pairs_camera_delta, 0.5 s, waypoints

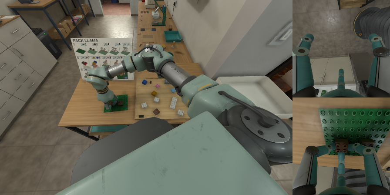R -240 50 650, -3 60 80, 92 33 -21, 21, tips 0 -23 145, 18 15 145, -8 5 141. L -519 179 204, 0 56 83, 89 -37 25, 142, tips 0 82 147, 71 -41 147, -71 -41 147. Base. Head -27 56. Camera 1437, 0 -56 -83

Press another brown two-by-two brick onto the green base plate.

R: position x=+1 y=-5 z=-8 rotation rx=-0.3 ry=+0.2 rz=+0.0 grip=+8 thumb thumb_x=+0 thumb_y=-5 thumb_z=+0 index index_x=+4 index_y=+2 index_z=+1 middle middle_x=-4 middle_y=+3 middle_z=+1 | L: position x=-1 y=+0 z=+0 | base forward=+0 left=+0 turn_left=+0.0
